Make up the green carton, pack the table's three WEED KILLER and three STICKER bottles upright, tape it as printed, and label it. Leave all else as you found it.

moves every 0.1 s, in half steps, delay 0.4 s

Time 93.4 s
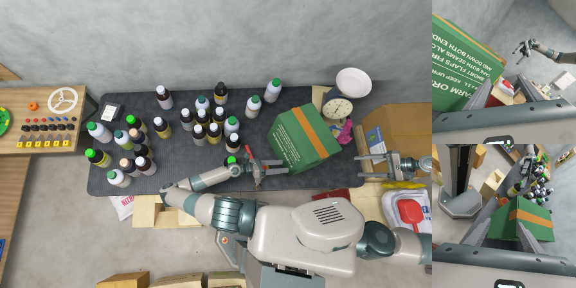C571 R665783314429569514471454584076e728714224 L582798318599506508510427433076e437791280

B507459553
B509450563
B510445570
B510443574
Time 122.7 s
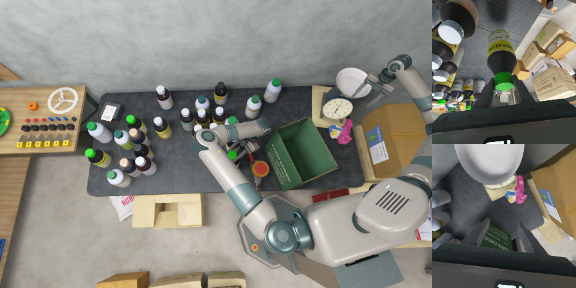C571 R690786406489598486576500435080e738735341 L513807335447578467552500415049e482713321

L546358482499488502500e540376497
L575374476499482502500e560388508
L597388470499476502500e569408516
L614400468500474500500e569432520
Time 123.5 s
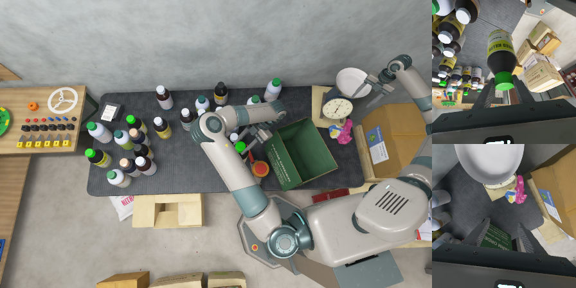C571 R690786406489598486576500435080e738735341 L524766332450578462560500420049e491676321

L629420467500470500500e584454517
L635430468498470499500e589460518
L641442469498468499500e594468520
L646460469498468499500e599480523
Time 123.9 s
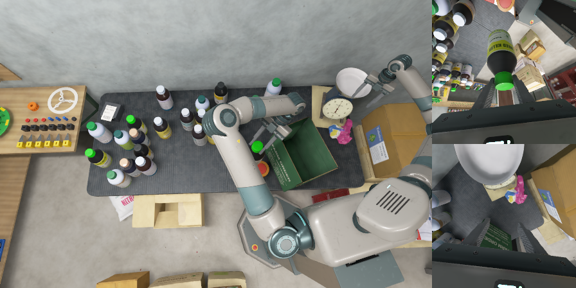C571 R690786406489598486576500435080e738735341 L543753328456578456571500430049e502668323

L649474471500468500500e595502530
L650486474500468500500e594514532
L652492475500468500500e597518531
L651494477498466499500e601512524
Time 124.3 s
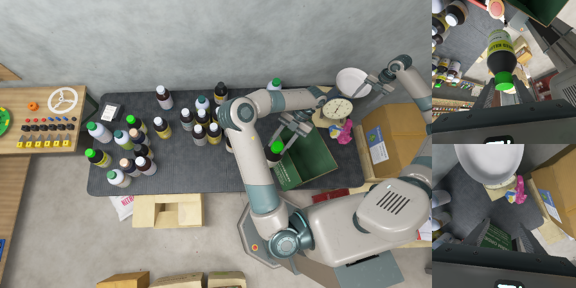C571 R690786406489598486576500435080e738735341 L564743323464578449581500442049e516662326

L651498477498468499500e600514522
L633514471500470500500e580542529
L612532468500474500500e556568536
L573532472e531566531
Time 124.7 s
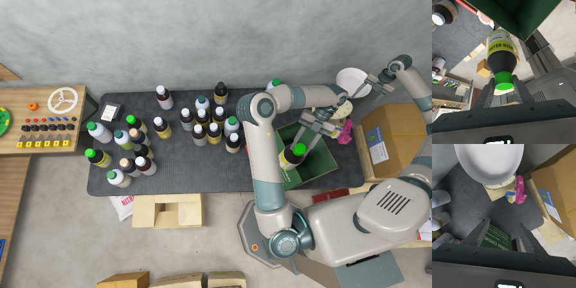C571 R690786406489598486576500435080e738735341 L587741320472578444590501456049e530663330

Le514546519
hold
L500496496500498500500
hold
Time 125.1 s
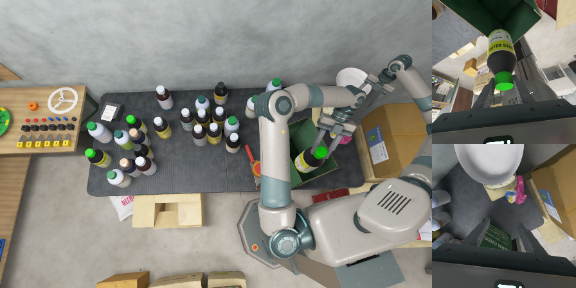C571 R690786406489598486576500435080e738735341 L607744316481578440595501470049e541669335

hold
hold
hold
hold
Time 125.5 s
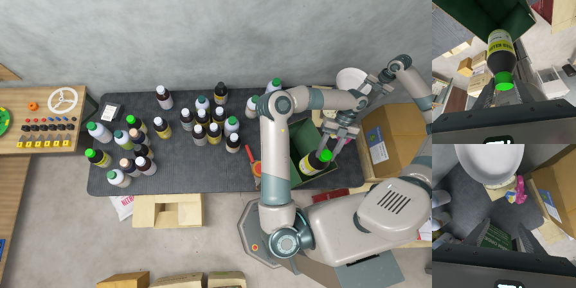C571 R690786406489598486576500435080e738735341 L610746315483578440596500473049e541672336

hold
L497536494498500499500
L497576489e505554519
L497614485e510570524
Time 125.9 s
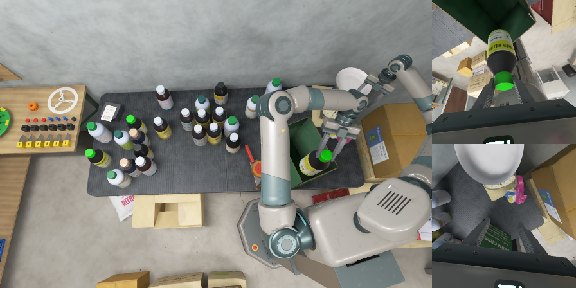C571 R690786406489598486576500435080e738735341 L610746315483578440596500473049e541672336

L497628485e511580525
L496630486e517582523
L498632487e518586521
L499632490e517586519
